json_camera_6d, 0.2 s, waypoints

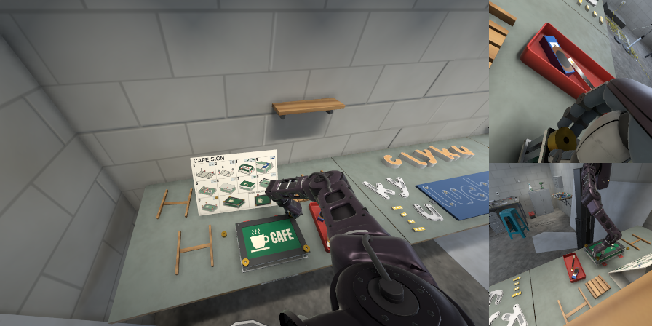R 217 237 796, 0 74 67, 99 8 -9, 19, tips 13 24 104, 20 55 105, 5 56 105, -8 33 49, -18 33 45. Base. Head -28 42. Camera 1605, 0 -74 -67
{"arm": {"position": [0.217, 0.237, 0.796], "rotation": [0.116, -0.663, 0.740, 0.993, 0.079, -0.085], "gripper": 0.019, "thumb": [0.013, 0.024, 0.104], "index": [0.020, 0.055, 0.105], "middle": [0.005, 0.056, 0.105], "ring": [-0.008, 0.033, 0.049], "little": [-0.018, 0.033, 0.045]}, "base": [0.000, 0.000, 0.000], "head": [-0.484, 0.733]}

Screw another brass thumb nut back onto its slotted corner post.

{"arm": {"position": [0.217, 0.239, 0.795], "rotation": [0.470, -0.589, 0.658, 0.883, 0.315, -0.348], "gripper": 0.004, "thumb": [0.013, 0.030, 0.103], "index": [0.020, 0.053, 0.105], "middle": [0.005, 0.054, 0.104], "ring": [-0.008, 0.034, 0.048], "little": [-0.018, 0.034, 0.044]}, "base": [0.000, 0.000, 0.000], "head": [-0.483, 0.733]}
